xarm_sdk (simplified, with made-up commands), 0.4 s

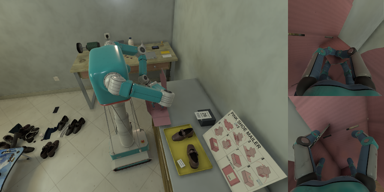R 368 -91 877, 20 0 -98, -22 97 -5, 101, tips 0 -57 124, 57 0 123, 0 56 123, -56 0 123. L 413 77 880, 65 -12 -75, 42 88 22, 1, tips 0 5 117, 8 0 119, 0 -10 121, -10 0 120. Base. Camera 53 -998 1842, 14 73 -67, 97 -25 -6
right.set_servo_cartesian([368.0, -91.5, 877.4, -177.1, 11.5, -166.7])
right.set_gripper_position(677)
right.move_thumb(0.0, -57.5, 123.6)
right.move_index(56.5, 0.0, 123.0)
right.move_middle(0.0, 56.4, 123.1)
right.move_ring(-56.4, 0.0, 123.4)
left.set_servo_cartesian([413.0, 77.1, 880.4, 163.5, 38.3, 143.9])
left.set_gripper_position(6)
left.move_thumb(0.0, 4.8, 116.6)
left.move_index(7.7, 0.0, 119.4)
left.move_middle(0.0, -9.5, 121.4)
left.move_ring(-9.7, 0.0, 120.4)
base.move(0.0, 0.0, 0.0)

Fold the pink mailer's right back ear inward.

right.set_servo_cartesian([363.3, -53.5, 879.4, -180.0, 13.1, -159.8])
right.set_gripper_position(97)
right.move_thumb(0.0, -18.7, 116.1)
right.move_index(4.3, 0.0, 109.7)
right.move_middle(0.0, 4.3, 109.8)
right.move_ring(-4.3, 0.0, 109.3)
left.set_servo_cartesian([409.6, 76.7, 870.6, 164.9, 37.9, 144.5])
left.set_gripper_position(0)
left.move_thumb(0.0, -14.2, 101.0)
left.move_index(-26.6, 0.0, 84.2)
left.move_middle(0.0, 26.2, 84.0)
left.move_ring(26.2, 0.0, 83.4)
